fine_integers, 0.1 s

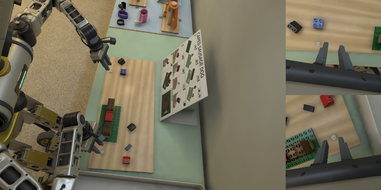R 364 -135 69, 36 -10 -93, -27 -96 0, 26. L 377 282 115, 39 -9 -92, -22 -98 0, 26. Base. Camera 445 -465 947, 10 56 -82, 99 -3 11
36383,-13526,6914,30091,-4112,5818,2571,37741,28234,11489,30116,-3298,6293,2571,0,0,0

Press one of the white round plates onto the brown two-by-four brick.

36381,-13520,6912,30088,-4111,5820,2571,37363,30693,11393,30625,-1080,6276,2571,3,0,0
